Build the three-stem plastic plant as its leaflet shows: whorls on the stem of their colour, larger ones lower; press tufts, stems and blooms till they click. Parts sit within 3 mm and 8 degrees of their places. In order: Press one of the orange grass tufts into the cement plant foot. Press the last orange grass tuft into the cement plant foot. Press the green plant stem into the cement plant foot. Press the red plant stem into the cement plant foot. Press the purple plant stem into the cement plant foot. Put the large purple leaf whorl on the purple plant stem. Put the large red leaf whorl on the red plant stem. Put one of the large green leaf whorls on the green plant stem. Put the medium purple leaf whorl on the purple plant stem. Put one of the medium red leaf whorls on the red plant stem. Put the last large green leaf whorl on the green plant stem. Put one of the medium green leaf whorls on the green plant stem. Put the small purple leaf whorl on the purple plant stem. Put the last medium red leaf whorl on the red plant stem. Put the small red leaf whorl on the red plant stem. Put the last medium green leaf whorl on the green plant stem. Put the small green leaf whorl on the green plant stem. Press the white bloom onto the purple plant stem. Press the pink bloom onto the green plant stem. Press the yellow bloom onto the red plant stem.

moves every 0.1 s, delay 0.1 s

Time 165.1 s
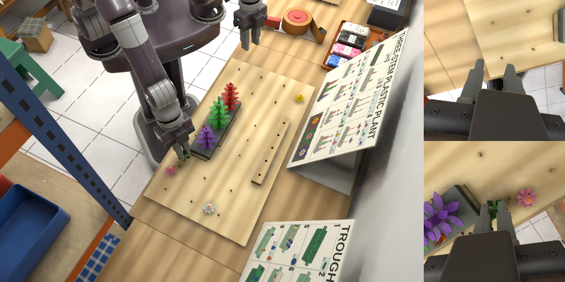C560 R477704361516596479422500438012e440601412 L530687450507599488419499442032e494581495

R509453512500490501500
R516454519500489500500
R521456523501489500500
R524457526501489500500
R525460529501489500500
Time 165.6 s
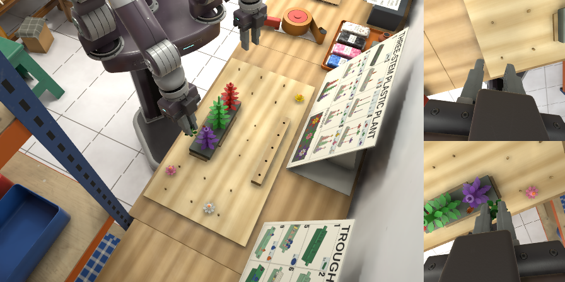C560 R484681368519597482434499424012e435591423 L530687451507599488419499442032e494581495

R527463530501489500500
R528470532501489500500
R529477533500489500500
R524490528500490500500
R519502521501490500500
